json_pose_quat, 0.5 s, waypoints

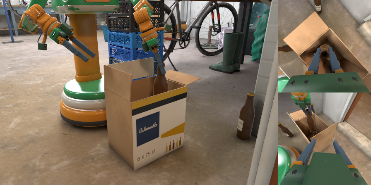R 377 -166 432, 52 57 -64, 74 -67 0, 63. L 457 118 351, 23 29 -93, 82 -57 2, 26. Camera 1101 -441 573, -77 53 -35, 57 82 -2
{"right": {"position": [0.377, -0.166, 0.432], "rotation": [0.173, -0.826, -0.369, -0.390], "gripper": 0.063}, "left": {"position": [0.457, 0.118, 0.351], "rotation": [0.076, -0.870, -0.456, -0.171], "gripper": 0.026}}

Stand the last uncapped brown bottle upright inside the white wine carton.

{"right": {"rotation": [0.173, -0.825, -0.370, -0.390]}, "left": {"position": [0.445, 0.121, 0.318], "rotation": [0.080, -0.859, -0.479, -0.164], "gripper": 0.000}}
